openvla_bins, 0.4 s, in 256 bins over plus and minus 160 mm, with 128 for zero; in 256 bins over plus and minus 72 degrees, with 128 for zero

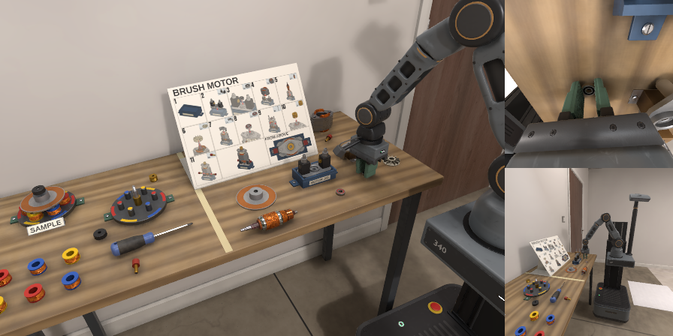R 337 6 1069, 7 83 55, -54 -43 72, 21. Base. Camera 634, -6 -83 -56

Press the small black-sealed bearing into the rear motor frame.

126 119 122 128 128 128 0 128 128 128
